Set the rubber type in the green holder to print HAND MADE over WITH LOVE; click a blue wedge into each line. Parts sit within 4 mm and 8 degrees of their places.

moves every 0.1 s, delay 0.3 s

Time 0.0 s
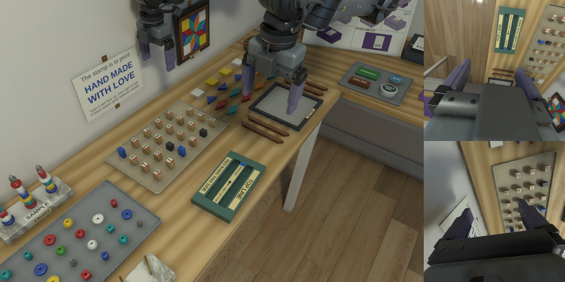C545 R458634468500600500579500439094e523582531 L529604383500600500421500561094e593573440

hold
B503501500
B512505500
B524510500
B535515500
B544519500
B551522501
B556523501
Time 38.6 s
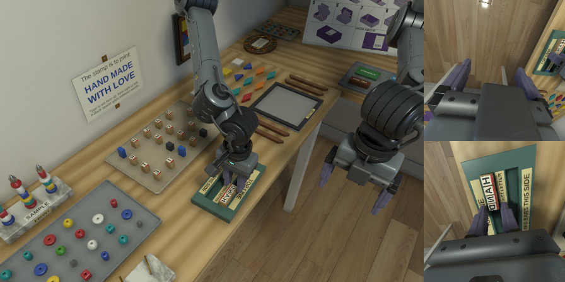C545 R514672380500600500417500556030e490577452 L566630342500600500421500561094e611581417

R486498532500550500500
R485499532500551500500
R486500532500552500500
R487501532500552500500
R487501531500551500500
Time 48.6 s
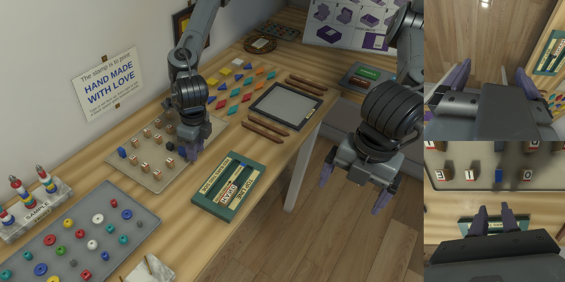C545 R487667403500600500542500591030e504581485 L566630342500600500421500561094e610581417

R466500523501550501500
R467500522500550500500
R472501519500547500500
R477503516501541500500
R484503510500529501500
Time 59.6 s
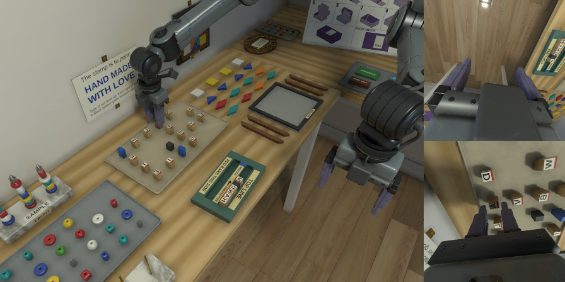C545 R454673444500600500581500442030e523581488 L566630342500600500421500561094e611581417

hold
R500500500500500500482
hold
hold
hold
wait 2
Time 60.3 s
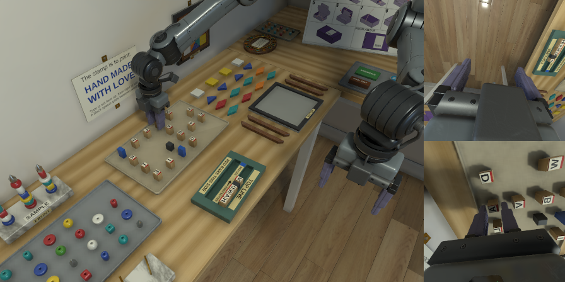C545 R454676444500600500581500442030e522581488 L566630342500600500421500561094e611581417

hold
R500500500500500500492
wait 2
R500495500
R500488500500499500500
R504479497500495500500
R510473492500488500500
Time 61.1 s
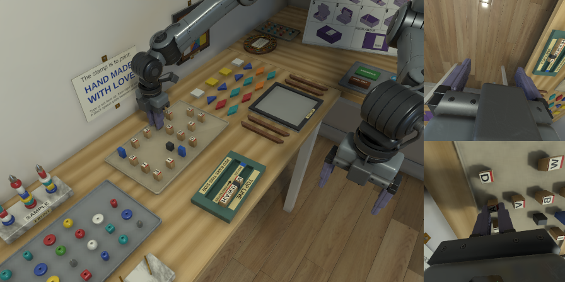C545 R454675444500600500581500442019e522581487 L566630342500600500421500561094e611581417

R521477483500475500500
R531486475500463500500
R536494472500455499500
R537498471500451499500
R537500470500449500500
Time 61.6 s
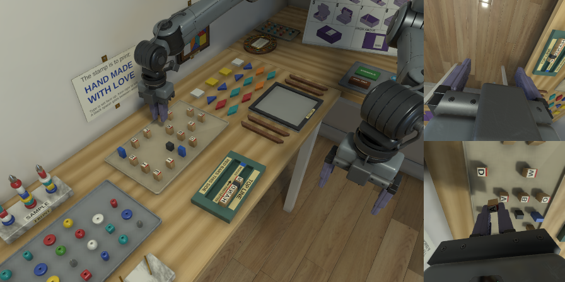C545 R460664438499600500594501467019e526580491 L566630342500600500421500561094e611581417

R537500470500449500500
R538500470500449499500
R538500469500449499500
R537501470500449499500
R536501470500449499500
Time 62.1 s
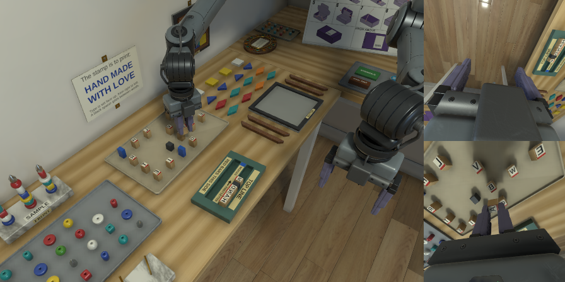C545 R479663424499600500588501548019e513578500 L566630342500600500421500561094e611581417

R537500469500449499500e478504470
R537500469500449499500e482503466
R538500470500449499500e484502461
R536500471500450500500e486500458
R533502473500453500500e490499458
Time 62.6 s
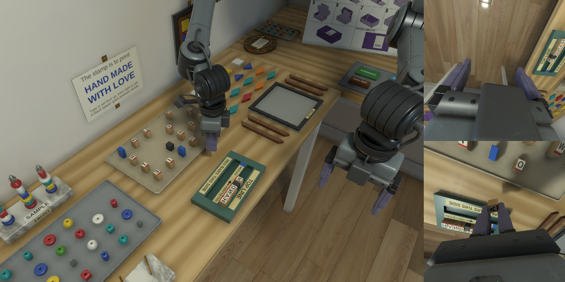C545 R501663406500600500499500600019e498580489 L566630342500600500421500561094e611581417

R529504476500458499500
R519505484500470499500
R510506492500482499500
R504505498500492500500
hold
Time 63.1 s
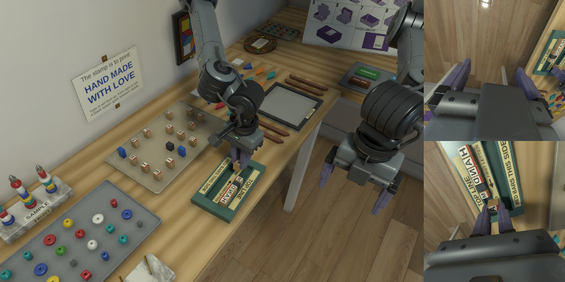C545 R519665391500600500423500563019e491580466 L566630342500600500421500561094e611581417

R500500500500500500500
R500499500
hold
R501501500
R501506500
R500510500
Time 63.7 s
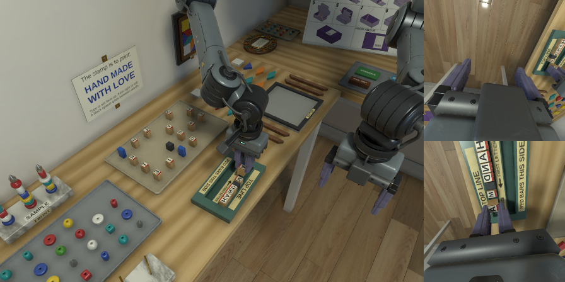C545 R520666390500600500416500554019e489579461 L566630342500600500421500561094e610581417

R500512500
R500512500
R500510500
R499509500
R499508500
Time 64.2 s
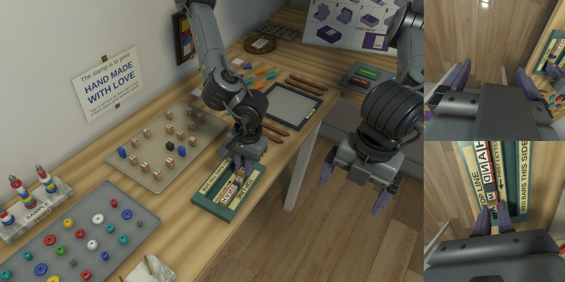C545 R521670390500600500416500554019e489578460 L566630342500600500421500561094e610581417

R500506499
hold
R500501500
hold
hold
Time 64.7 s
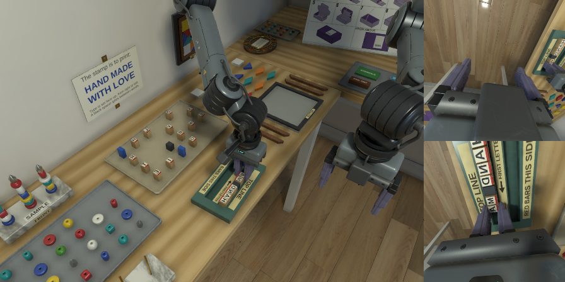C545 R521675390500600500416500554019e489578458 L566630342500600500421500561094e610581417

R500500500500500499511
hold
hold
hold
hold
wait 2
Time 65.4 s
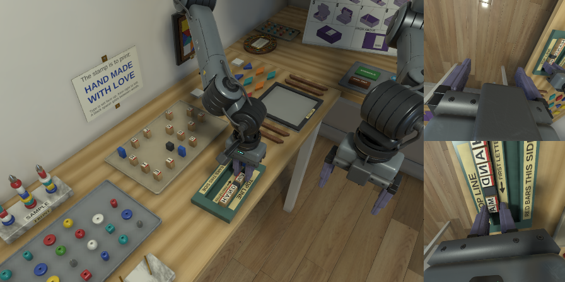C545 R520675390501600500416500554025e489578458 L566630342500600500421500561094e610581417

hold
R500495500
R499490501500501500500
R493485508500508500500
R486483516500516500500
R477488526500528500500
R471495531500539500500e504502549
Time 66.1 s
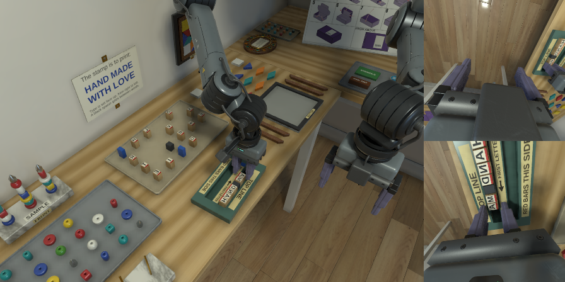C545 R520672390501600500417500556030e488578459 L566630342500600500421500561094e610581417

R468499535500546501500e510500551
R468500535500550501500
R468500534500550500500
R468501534500550500500
R469501534500550500500
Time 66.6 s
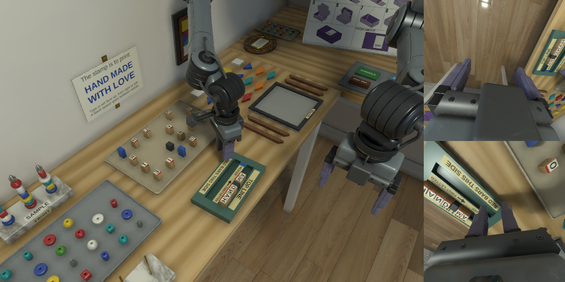C545 R506667406500600500470500595030e490579482 L566630342500600500421500561094e610581417

R469500534500550500500
R469500534500549500500
R468500534501550501500e537496518
R468500534501550501500e541498510
R469500534500550500500
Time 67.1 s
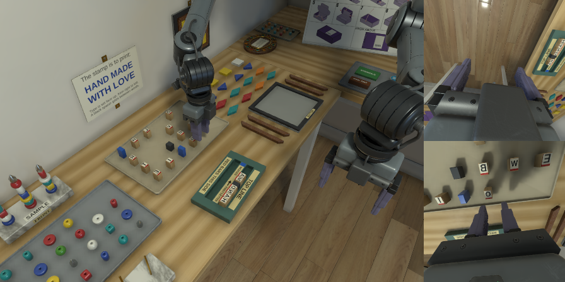C545 R489667425501600499561500579030e502577503 L566630342500600500421500561094e610581417

R468500534500550501500
R468500533500549501500
R471501530500545500500
R476502526500540500500
R483503517501529501500
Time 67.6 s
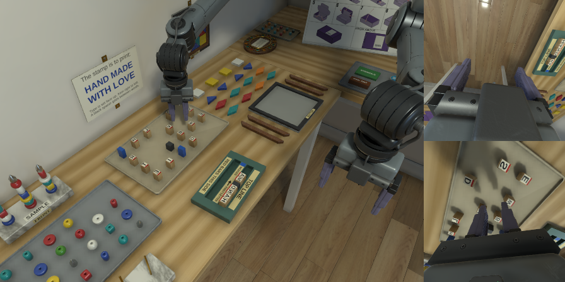C545 R473667442500600500600500504030e524576506 L566630342500600500421500561094e610581417

R489504509501518501500
R495502503500508500500
hold
R500500500
hold
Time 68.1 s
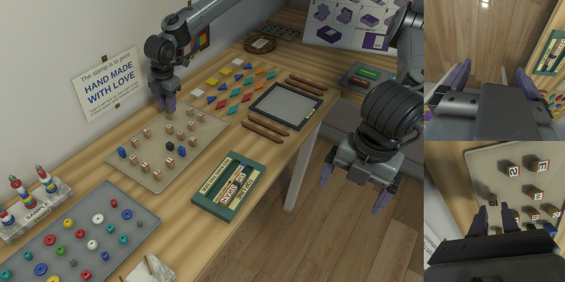C545 R462669455500600500581500442030e532577496 L566630342500600500421500561094e610581417

R500501500
R500506499
R499511499
R499513500
R500513500
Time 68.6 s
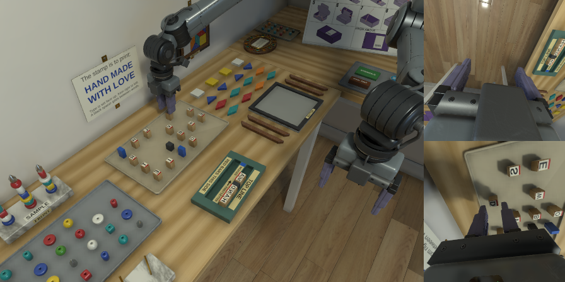C545 R462669455500600500581500442030e533577496 L566630342500600500421500561094e610581417

R501510500
R500505500
R499502499
hold
R500500500
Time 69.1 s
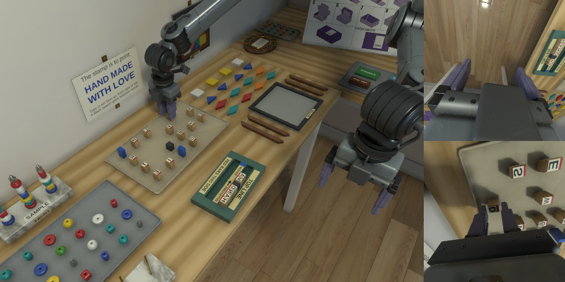C545 R462675455500600500581500442030e529578496 L566630342500600500421500561094e610581417

R501500500500500500482
hold
R500500500
hold
hold
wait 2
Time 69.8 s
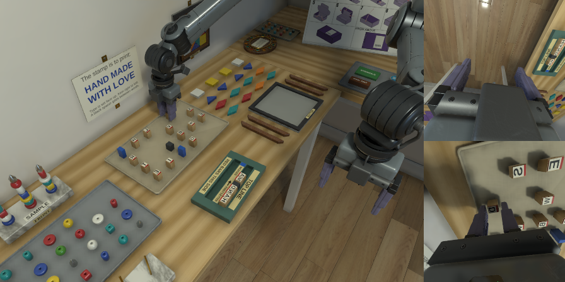C545 R462676455500600500581500442030e529578496 L566630342500600500421500561094e610581417

hold
hold
R500500500500500500492
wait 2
R500494500
R501487499500499500500
R504479496500495500500
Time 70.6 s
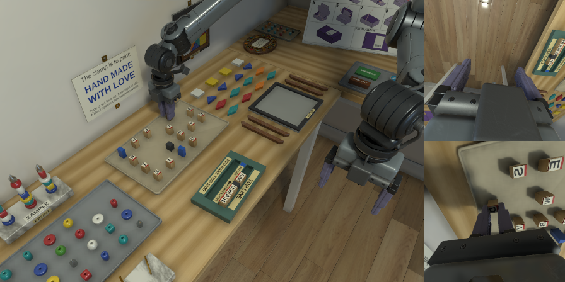C545 R462676455500600500581500442019e529578496 L566630342500600500421500561094e610581417

R509473492500488500500
R519477482500475500500
R528486472500463500500
R533494467500455500500
R534498466500451500500
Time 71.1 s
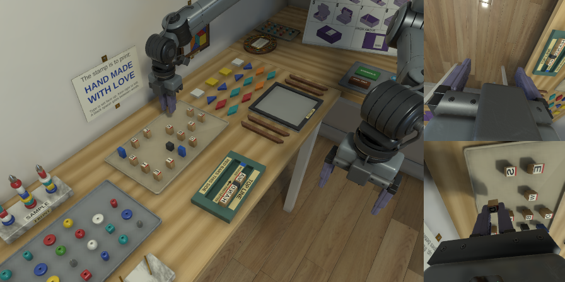C545 R465666452500600500589500454019e533577498 L566630342500600500421500561094e610581417

R534500466500449499500
R534501466500449499500
R534501465500449499500
R534500466500449500500
R534500465499449500500
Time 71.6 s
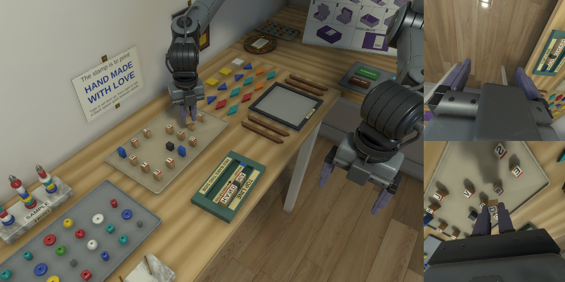C545 R483663434500600500592500540019e518575509 L566630342500600500421500561094e610581417

R533501466500449499500
R533500466500449499500
R534500465500449499500e484507459
R534500466500449500500e489506455
R534500466500450500500
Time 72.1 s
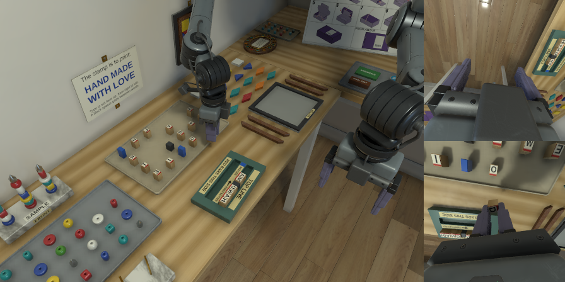C545 R501663415500600500518500598019e497577499 L566630342500600500421500561094e611581417

R530501469500453500500
R526503473500458499500
R518506482500470499500
R510507490500482500500
R504504497500492500500
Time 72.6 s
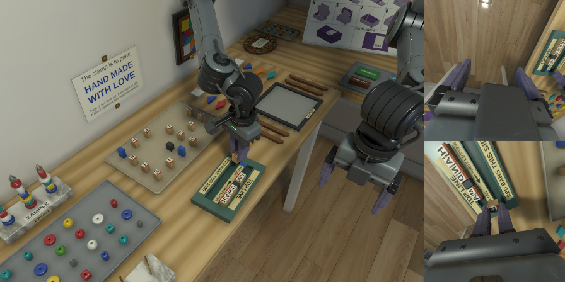C545 R517664399499600500438500578019e490580474 L566630342500600500421500561094e611581417

hold
R500500500
R499500500500500500500
R500501500
R500506500
R500511500
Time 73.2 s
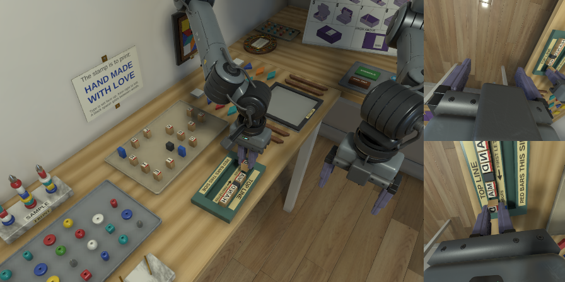C545 R523666393500600500416500554019e488579463 L566630342500600500421500561094e610581417

R500512500
R500511499
R500511500
R499510500
R499508500
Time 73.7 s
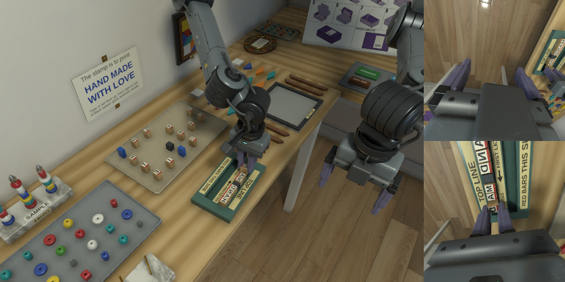C545 R523670393500600500416500554019e487578462 L566630342500600500421500561094e610581417

R500506499
hold
hold
hold
R500501500500500500511
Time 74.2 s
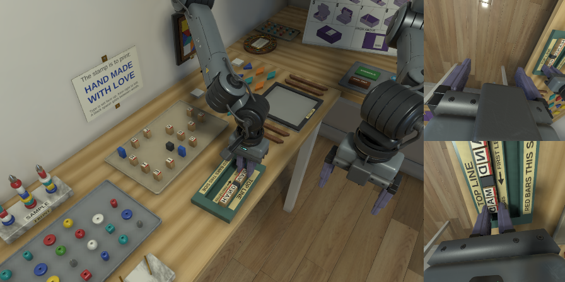C545 R523675393500600500416500554019e487578460 L566630342500600500421500561094e610581417

hold
hold
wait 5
R500496500
R499492500500501500500
R497488500500505500500
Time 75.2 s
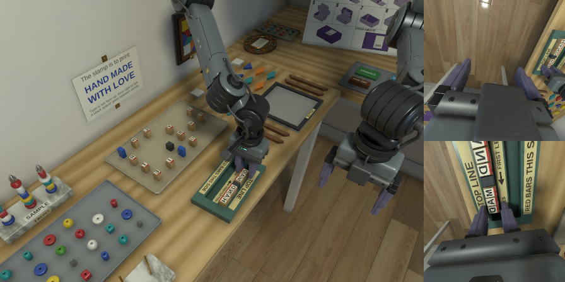C545 R523675393500600500416500554030e487578460 L566630342500600500421500561094e610581417

R493484500500511500500
R482486499500523500500
R471491498500535500500e509504520
R465496498500544500500e513505521
R464499499500549500500
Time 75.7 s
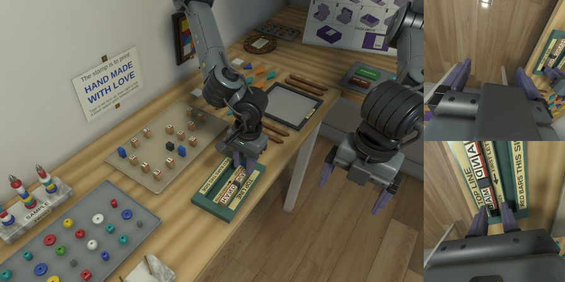C545 R521670393500600500421500561030e487578463 L566630342500600500421500561094e610581417

R464500498500551500500
R464500497500551500500
R463500498500551500500
R463500498500551500500
R464500498500551501500
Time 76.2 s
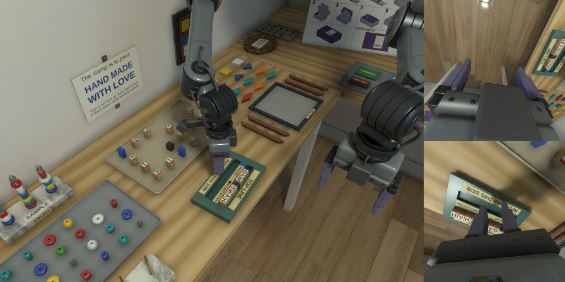C545 R501667392500600500502500600030e494581472 L566630342500600500421500561094e610581417

R464499497500551501500
R464500498500551501500
R463500498500551501500
R464500497500551501500
R466500497500550500500
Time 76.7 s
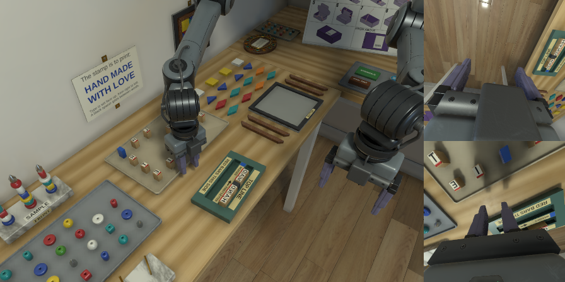C545 R483667391500600500579500562030e502582473 L566630342500600500421500561094e610581417

R471501498500547500500
R477502499500542501500
R485503499500530501500
R491502499500518501500
R496501499500508500500
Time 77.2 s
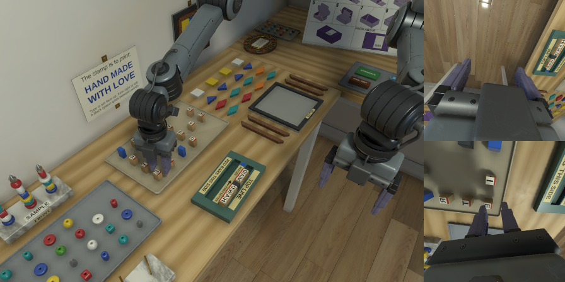C545 R463668390501600500593499463030e506582464 L566630342500600500421500561094e611581417

R499501500500502500500
hold
hold
R500506500
R500512500
R501513500
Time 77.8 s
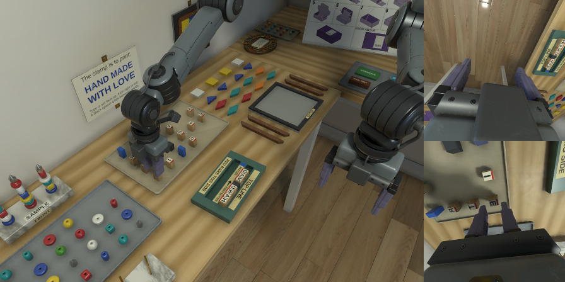C545 R459669390500600500581500441030e506582461 L566630342500600500421500561094e610581417

R501512499
R500509500
R500506500
hold
hold
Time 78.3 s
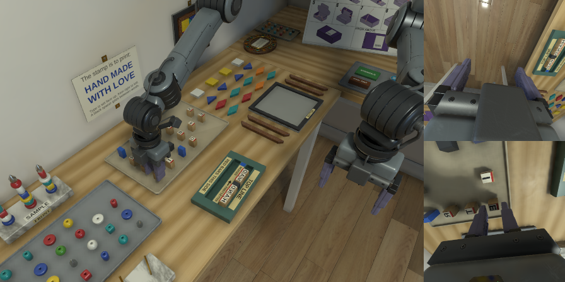C545 R460674390500600500581500442030e505581459 L566630342500600500421500561094e610581417

R500500500500500500482
R500500500
hold
hold
hold
hold
